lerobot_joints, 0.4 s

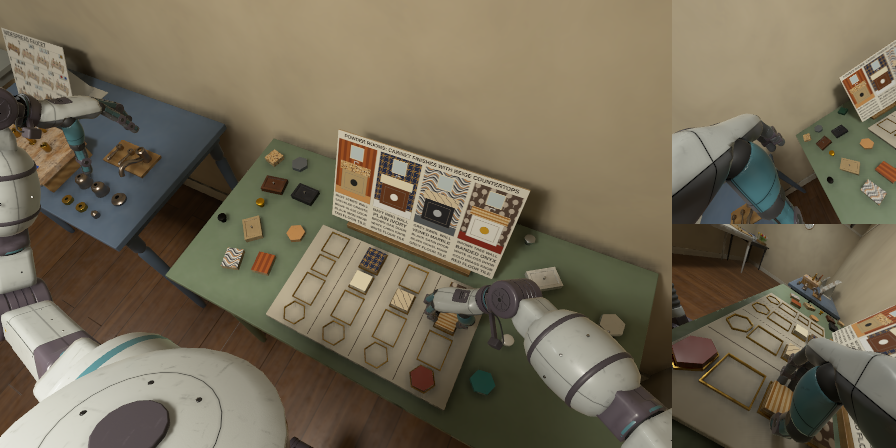R joints 87 57 -96 108 102 -45 -51, 559 -154 46, -1 0 -100, 0 100 0, 44, tips 21 25 153, 34 89 155, 9 89 155. L joints 12 68 55 109 78 -106 1, 439 673 484, 0 0 -100, -100 0 0, 119, tips 21 14 152, 34 -129 154, 9 -130 154. Torso joints 522. Base. Camera 160 -197 1143, 41 35 -84, 49 -86 -13
{"right_j1.pos": 87.0, "right_j2.pos": 56.7, "right_j3.pos": -95.8, "right_j4.pos": 108.2, "right_j5.pos": 102.1, "right_j6.pos": -45.2, "right_j7.pos": -51.2, "right_grip.pos": 37, "right_thumb_x.pos": 21.1, "right_thumb_y.pos": 24.7, "right_thumb_z.pos": 153.3, "right_index_x.pos": 34.1, "right_index_y.pos": 89.0, "right_index_z.pos": 154.7, "right_middle_x.pos": 9.0, "right_middle_y.pos": 89.2, "right_middle_z.pos": 154.8, "left_j1.pos": 12.4, "left_j2.pos": 67.9, "left_j3.pos": 54.9, "left_j4.pos": 109.4, "left_j5.pos": 77.6, "left_j6.pos": -105.7, "left_j7.pos": 0.8, "left_grip.pos": 100, "left_thumb_x.pos": 21.4, "left_thumb_y.pos": 13.7, "left_thumb_z.pos": 151.9, "left_index_x.pos": 33.9, "left_index_y.pos": -129.4, "left_index_z.pos": 153.7, "left_middle_x.pos": 8.9, "left_middle_y.pos": -130.1, "left_middle_z.pos": 154.5, "t1.pos": 521.8, "forward.pos": 0.0, "left.pos": 0.0, "turn_left.pos": 0.0}

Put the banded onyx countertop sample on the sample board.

{"right_j1.pos": 86.9, "right_j2.pos": 56.7, "right_j3.pos": -95.8, "right_j4.pos": 108.1, "right_j5.pos": 102.0, "right_j6.pos": -45.1, "right_j7.pos": -51.3, "right_grip.pos": 40, "right_thumb_x.pos": 21.3, "right_thumb_y.pos": 22.5, "right_thumb_z.pos": 152.5, "right_index_x.pos": 34.1, "right_index_y.pos": 91.2, "right_index_z.pos": 155.0, "right_middle_x.pos": 9.1, "right_middle_y.pos": 91.2, "right_middle_z.pos": 155.0, "left_j1.pos": 12.4, "left_j2.pos": 67.8, "left_j3.pos": 54.9, "left_j4.pos": 109.4, "left_j5.pos": 77.5, "left_j6.pos": -105.7, "left_j7.pos": 0.8, "left_grip.pos": 100, "left_thumb_x.pos": 21.4, "left_thumb_y.pos": 13.6, "left_thumb_z.pos": 151.9, "left_index_x.pos": 33.1, "left_index_y.pos": -129.5, "left_index_z.pos": 153.6, "left_middle_x.pos": 9.0, "left_middle_y.pos": -130.1, "left_middle_z.pos": 154.5, "t1.pos": 521.9, "forward.pos": -0.2, "left.pos": 0.0, "turn_left.pos": 0.0}
